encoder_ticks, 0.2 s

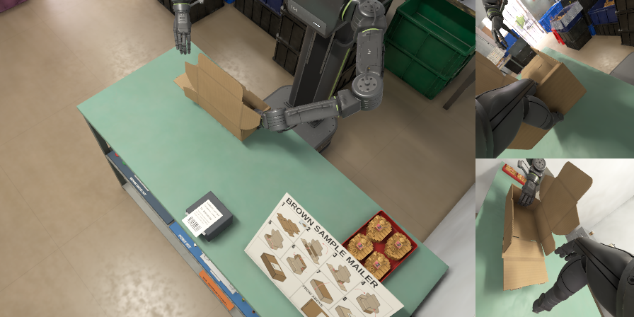R joints 101 73 -107 107 110 -40 -27, 511 -257 988, 9 11 -99, 63 77 14, 81, tips 12 -11 103, 18 88 105, 3 90 105, -11 90 102, -24 88 86. L joints 85 44 -105 83 128 -55 -75, 519 150 876, 0 -3 -100, 11 99 -3, 3, tips 13 -32 104, 17 -48 105, 4 -47 105, -11 -46 102, -24 -44 91. Torso joints 715. Base. Camera 1162 651 2084, -36 -33 -88, -73 69 4
3192,2880,830,3270,3300,1593,1740,81,12,-11,103,18,88,105,3,90,105,-11,90,102,-24,88,86,3011,2548,859,2989,3503,1424,1190,3,13,-32,104,17,-48,105,4,-47,105,-11,-46,102,-24,-44,91,715,0,0,2048

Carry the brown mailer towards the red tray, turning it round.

3192,2880,830,3269,3300,1593,1740,81,12,-11,103,18,90,105,3,90,105,-11,90,102,-24,88,85,3009,2548,860,2988,3505,1424,1188,0,14,-70,79,15,-22,89,4,-38,100,-10,-43,101,-22,-41,90,715,-10,63,2048
